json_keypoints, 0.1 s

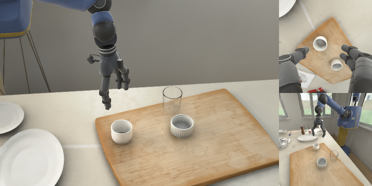R 546 -879 210, 12 -8 -99, 50 87 -1, 101, tips 0 -64 177, 15 60 178, -15 60 178. Camera 456 -2191 1261, 11 78 -62, 99 -12 2
{"arm": {"points": [531.5, -869.4, 328.7, 515.9, -931.5, 210.4, 576.5, -826.4, 209.5], "thumb": [0.0, -64.2, 177.3], "index": [15.2, 59.6, 178.3], "middle": [-15.2, 59.6, 178.3]}}

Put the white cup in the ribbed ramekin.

{"arm": {"points": [539.8, -901.6, 292.8, 524.3, -962.1, 175.1, 591.6, -867.7, 174.8], "thumb": [0.0, -58.2, 177.3], "index": [15.2, 56.6, 178.3], "middle": [-15.2, 56.6, 178.3]}}
